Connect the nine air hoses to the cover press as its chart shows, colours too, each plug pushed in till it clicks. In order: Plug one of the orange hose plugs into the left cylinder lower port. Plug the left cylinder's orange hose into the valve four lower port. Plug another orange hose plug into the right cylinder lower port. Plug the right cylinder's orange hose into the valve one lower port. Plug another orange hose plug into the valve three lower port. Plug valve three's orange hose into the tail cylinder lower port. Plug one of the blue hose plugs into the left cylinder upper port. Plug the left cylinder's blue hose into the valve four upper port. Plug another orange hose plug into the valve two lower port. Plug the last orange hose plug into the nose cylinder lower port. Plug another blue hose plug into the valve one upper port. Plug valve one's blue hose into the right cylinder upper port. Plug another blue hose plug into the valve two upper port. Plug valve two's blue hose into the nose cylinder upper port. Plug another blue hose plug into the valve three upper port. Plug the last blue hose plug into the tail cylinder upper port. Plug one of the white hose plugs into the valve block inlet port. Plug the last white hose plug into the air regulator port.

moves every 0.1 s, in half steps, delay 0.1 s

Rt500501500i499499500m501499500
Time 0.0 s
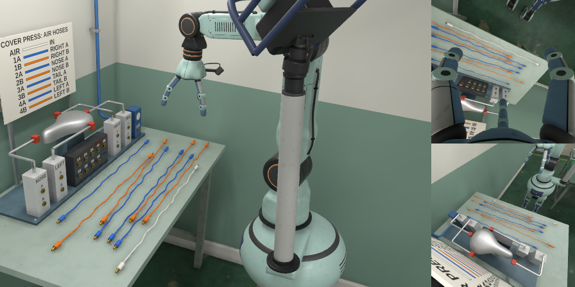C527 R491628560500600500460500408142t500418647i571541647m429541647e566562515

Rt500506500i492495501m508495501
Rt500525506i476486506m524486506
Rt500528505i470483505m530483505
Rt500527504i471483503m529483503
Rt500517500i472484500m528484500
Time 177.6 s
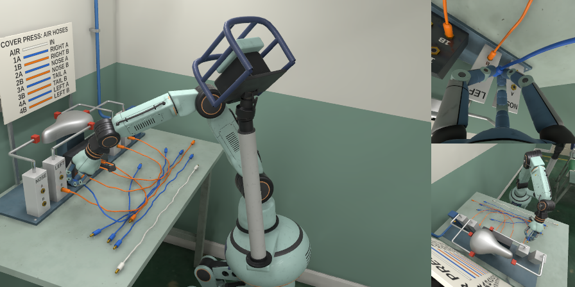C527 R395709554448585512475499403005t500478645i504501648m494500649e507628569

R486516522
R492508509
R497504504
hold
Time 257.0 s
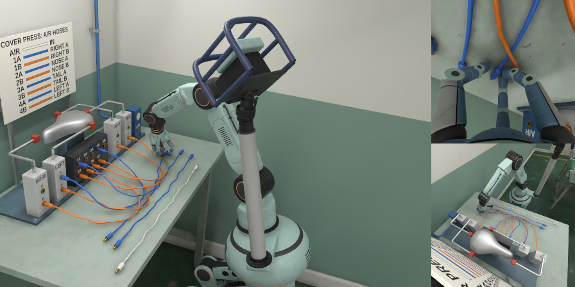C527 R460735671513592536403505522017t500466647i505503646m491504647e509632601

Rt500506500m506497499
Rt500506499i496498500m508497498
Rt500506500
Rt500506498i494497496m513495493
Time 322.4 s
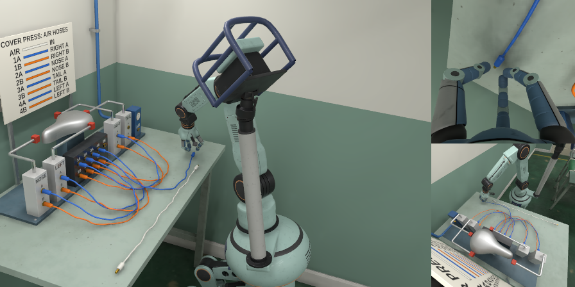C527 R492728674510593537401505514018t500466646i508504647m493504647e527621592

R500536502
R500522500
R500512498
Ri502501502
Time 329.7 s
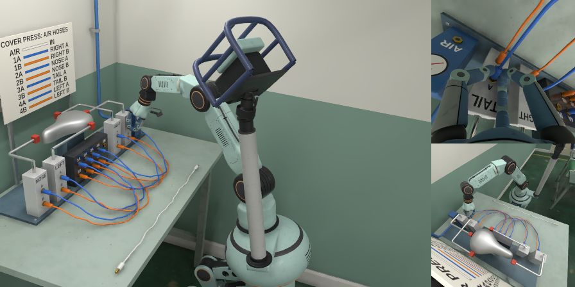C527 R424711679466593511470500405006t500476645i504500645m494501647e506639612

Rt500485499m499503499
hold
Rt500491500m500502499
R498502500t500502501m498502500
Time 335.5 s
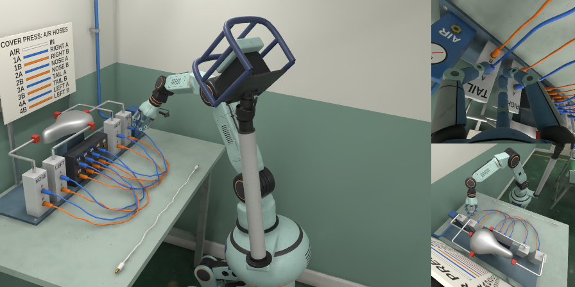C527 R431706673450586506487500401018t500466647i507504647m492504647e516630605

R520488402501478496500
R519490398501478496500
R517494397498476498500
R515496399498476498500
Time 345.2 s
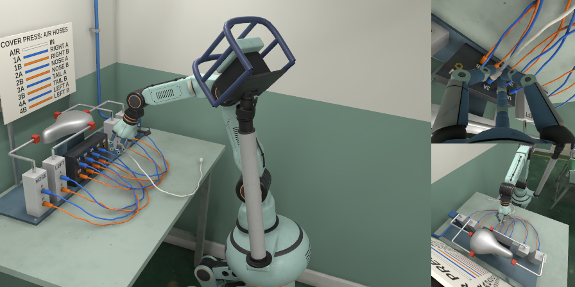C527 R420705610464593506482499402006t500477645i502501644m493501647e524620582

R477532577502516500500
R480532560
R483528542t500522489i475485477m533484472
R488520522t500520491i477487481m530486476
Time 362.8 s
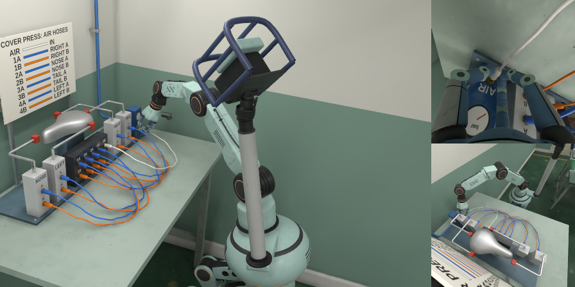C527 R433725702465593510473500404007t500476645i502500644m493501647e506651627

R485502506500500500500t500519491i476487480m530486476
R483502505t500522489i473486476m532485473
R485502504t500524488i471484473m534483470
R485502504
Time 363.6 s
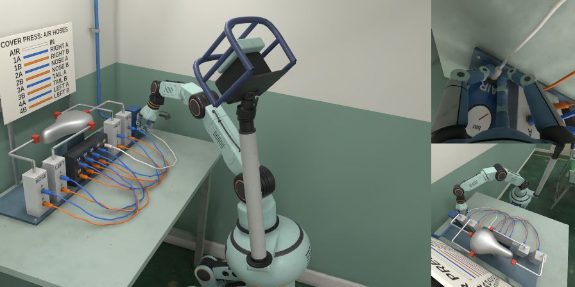C527 R431725703466593510472500404006t500476645i503500645m494501647e504654628

R494502501
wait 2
Rt500488500i504504502m499503500
Rt500485499
hold
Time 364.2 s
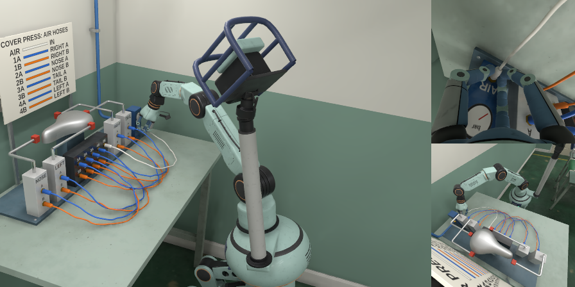C527 R431725703466593510472500404007t500475645i504500645m494501647e505653628

Rt500491500m501502499
Rt500502501m500502499
Rt500506501m499502499
Rt500507501m498502500
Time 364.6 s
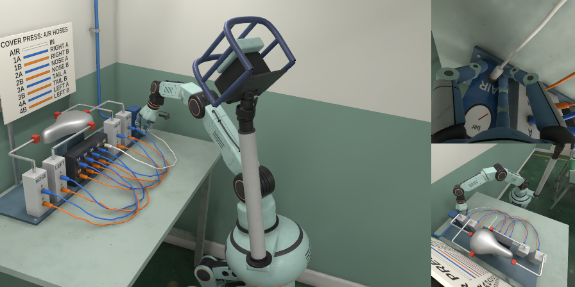C527 R430725703465593510473500404020t500461645i508503647m494504646e504653628

Rm497501501
Rm496501502
Rm495500503
Rm495499503
Rm496498502
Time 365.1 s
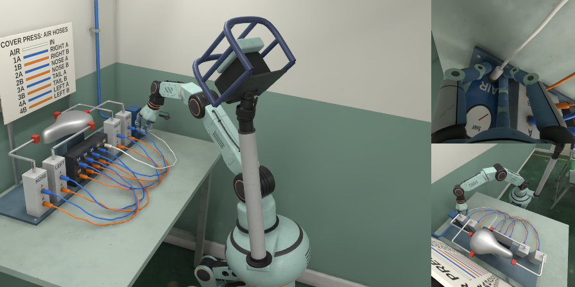C527 R430725703465593510473500404017t500468646i508504647m492505647e505653628

R500500500t500503501i496498500m505497499
R509500497500496502500
R517502497501492508500t500503501
R523500496504488513500t500505500
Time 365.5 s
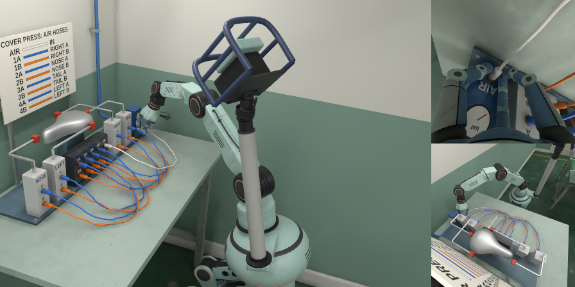C527 R431725702463592509475499403013t500471647i506503648m493503648e505653628

R525500496504486515500t500505500
R518498499504484515500t500506500
R510500502502486512500t500505500
R506500503501492508500t500505500
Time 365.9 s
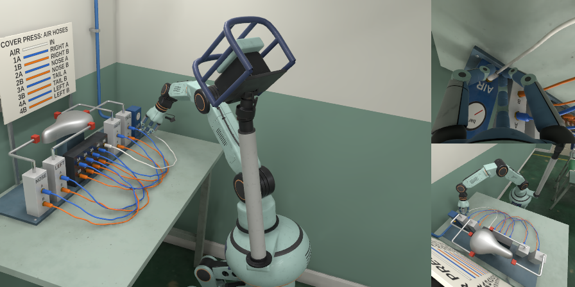C527 R435725702452588507486500401009t500477647i506503648m493503648e510647626

Rt500505500
Rt500505500
R500502500t500503500i494497499
Rt500506497i489495494m512494493
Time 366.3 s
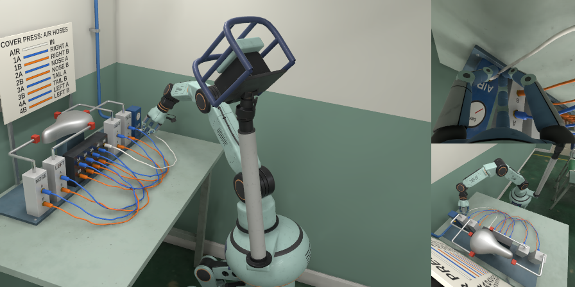C527 R436725702450586506488500401006t500482647i506503648m493503648e511647627

Rt500506497
R496500501t500506497i489495493
R493500503i489496494m512495494
R487502504
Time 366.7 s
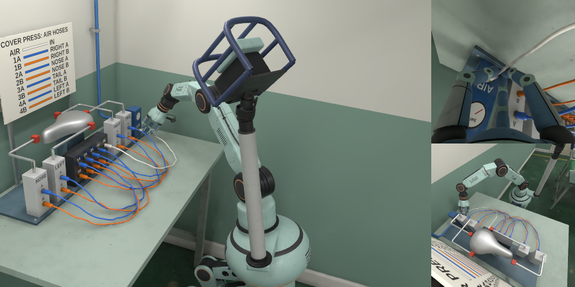C527 R436725702450586506488500401003t500483646i505501648m494502648e511647627

R481502503
R479502503
R477502504
R473500504
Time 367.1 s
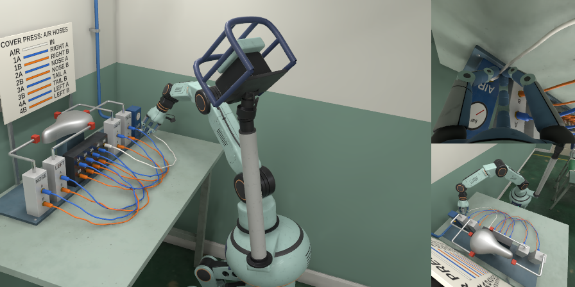C527 R435725703451587506487500401003t500484646i507502648m497504647e510648628

R473500502
R480504501
hold
hold
R494502499
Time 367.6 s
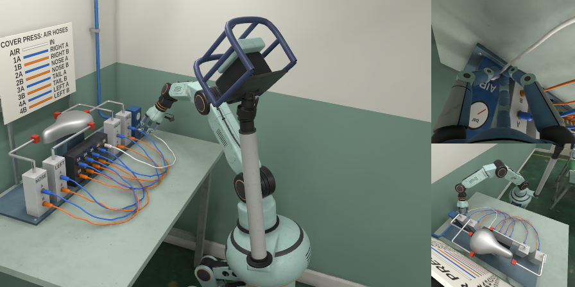C527 R434724703451587506487500401003t500484645i508502649m497504647e509649628

R507500497
R507500497
hold
hold
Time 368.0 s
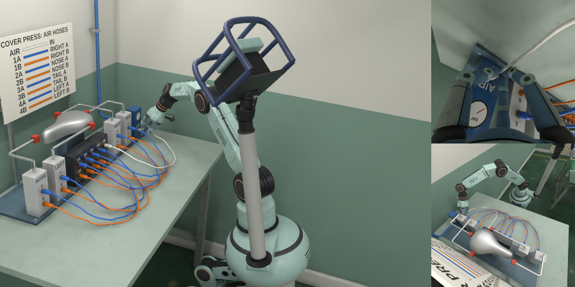C527 R434724703450586506487500401003t500483646i507501648m496503648e510648627

Rt500480500i500503498m497501499
Rt500478498
Rt500480496
Rt500490499
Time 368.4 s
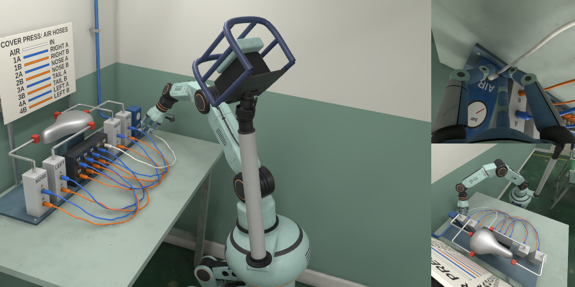C527 R434724702450586506488500401014t500470646i507502647m493503647e510648627

R500500500t500500502
Rt500504504
Rt500505502
hold
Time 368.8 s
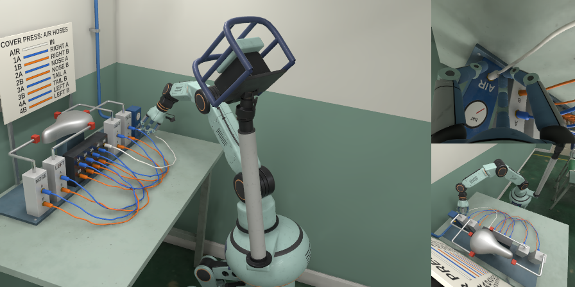C527 R435724703450586506488500401020t500463646i507504647m493504647e510648627

hold
hold
R505492497t500501500i521513500m479513500
R509480493t500496500i525515500m475515500
R516464490t500496500
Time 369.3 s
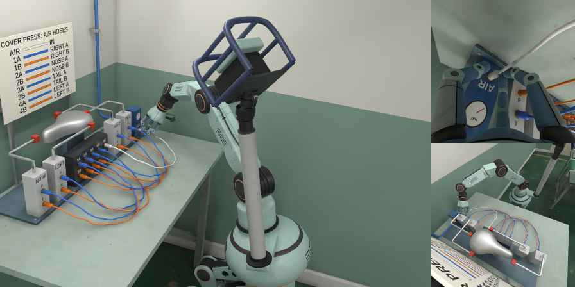C527 R435724702450586506488500401022t500466646i510505647m490505647e511647627

R524450488500500498500
R537434482499500494500t500499500
R545424473498500489500i502501500
R551422464498500486500
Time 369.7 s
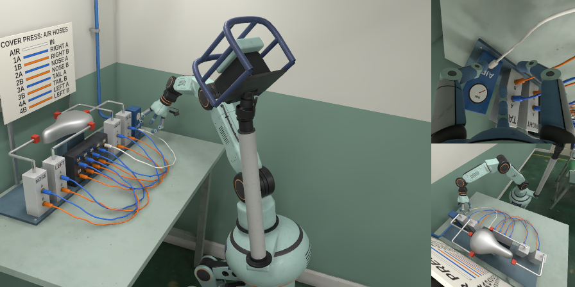C527 R441713699452587506488500401058t500462646i532518647m468518647e514641622

R554428456498500486500
R559436451496500485500
R566442446496500485500
R569454440496500485500
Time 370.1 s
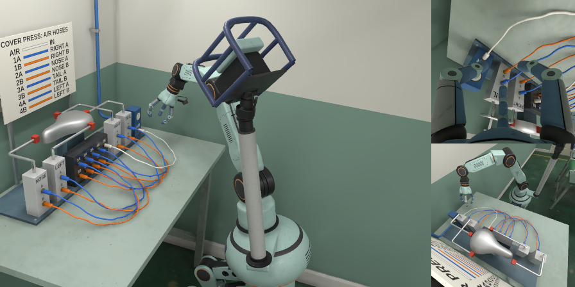C527 R453697691460592505487500401059t500462646i532519647m468519647e520631612

R569466436496498485500
R573478435497498483500
R573486437499500484500
R566496442498500486500
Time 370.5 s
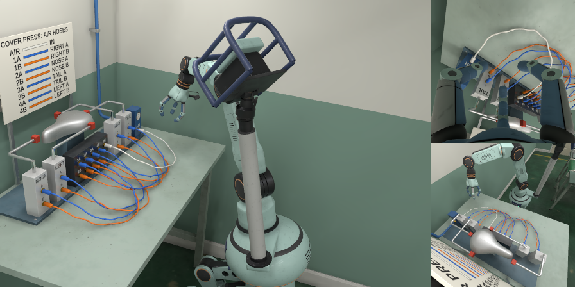C527 R469689677470595504488500401059t500462646i532519647m468519647e528622598

R556502452496500489500
R542506466497500491500
R526504478499500494500
R512502490
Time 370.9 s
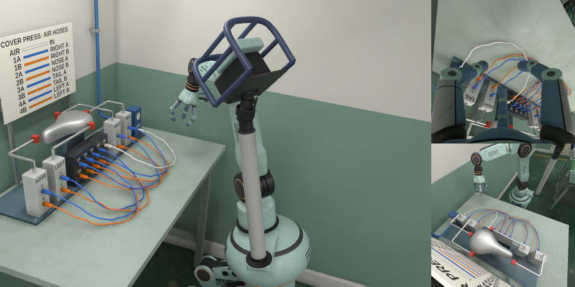C527 R482689667478597503487500401059t500462646i532519647m468519647e533618587

hold
R500502500
hold
hold
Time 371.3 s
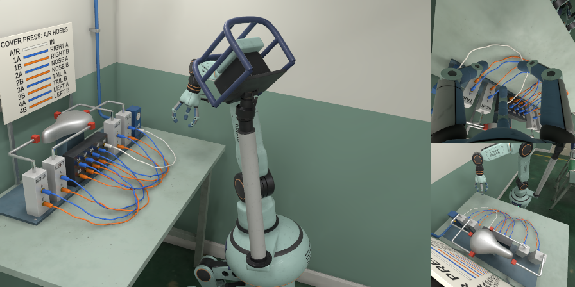C527 R483689666479598503487500401059t500462646i532519647m468519647e534617586

hold
hold
hold
hold
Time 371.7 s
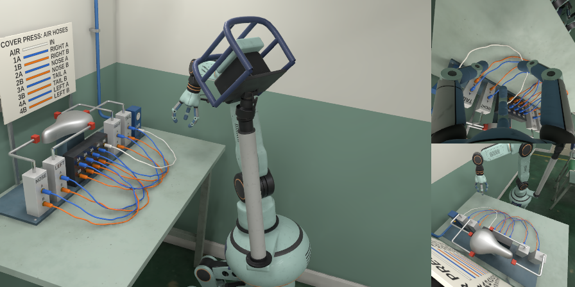C527 R483690666479598503487500401059t500462646i532519647m468519647e534617586

hold
hold
hold
hold
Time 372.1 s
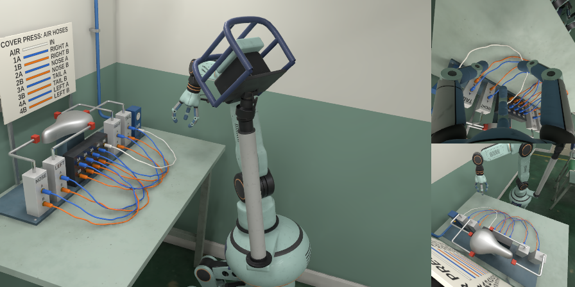C527 R483690666479598503487500401059t500462646i532519647m468519647e534617586

done
